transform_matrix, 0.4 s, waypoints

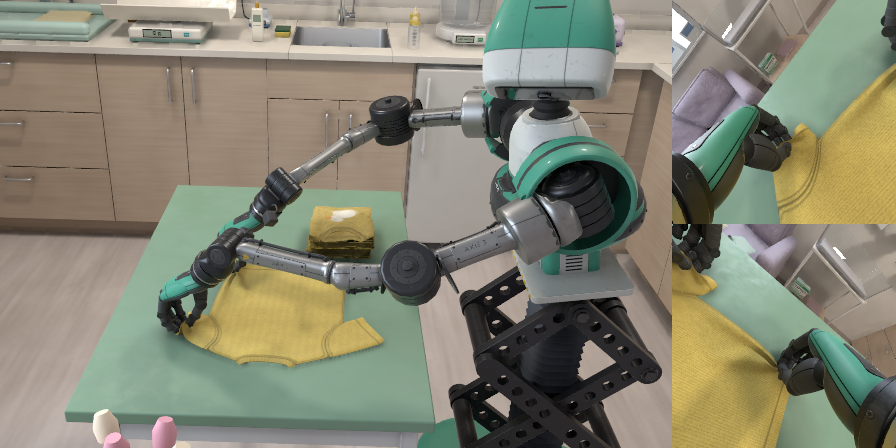R 660 -83 14, -1 0 -100, 100 -1 -1, 0, tips 17 49 117, 20 58 123, 4 61 123, -12 62 122, -27 64 109. L 726 127 14, -1 2 -100, -94 35 1, 0, tips 16 -45 120, 21 -59 124, 4 -58 123, -12 -58 122, -27 -60 109. Base. Camera 439 1315 850, 0 -89 -46, -100 -2 3
right matrix: 0.009 1.000 -0.005 0.660 1.000 -0.009 0.000 -0.083 0.000 -0.005 -1.000 0.014; gripper: 0.000; thumb: 0.017 0.049 0.117; index: 0.020 0.058 0.123; middle: 0.004 0.061 0.123; ring: -0.012 0.062 0.122; little: -0.027 0.064 0.109
left matrix: -0.354 -0.935 -0.006 0.726 -0.935 0.354 0.017 0.127 -0.014 0.012 -1.000 0.014; gripper: 0.000; thumb: 0.016 -0.045 0.120; index: 0.021 -0.059 0.124; middle: 0.004 -0.058 0.123; ring: -0.012 -0.058 0.122; little: -0.027 -0.060 0.109
base: 0.000 0.000 0.000

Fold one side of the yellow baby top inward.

right matrix: 0.008 1.000 -0.005 0.655 1.000 -0.008 0.000 -0.083 0.000 -0.005 -1.000 0.014; thumb: 0.018 0.061 0.113; index: 0.020 0.047 0.120; middle: 0.004 0.054 0.122; ring: -0.012 0.057 0.122; little: -0.027 0.060 0.109
left matrix: -0.354 -0.935 -0.008 0.722 -0.935 0.353 0.017 0.129 -0.013 0.013 -1.000 0.013; thumb: 0.018 -0.062 0.112; index: 0.020 -0.044 0.119; middle: 0.004 -0.052 0.122; ring: -0.012 -0.055 0.122; little: -0.027 -0.057 0.109
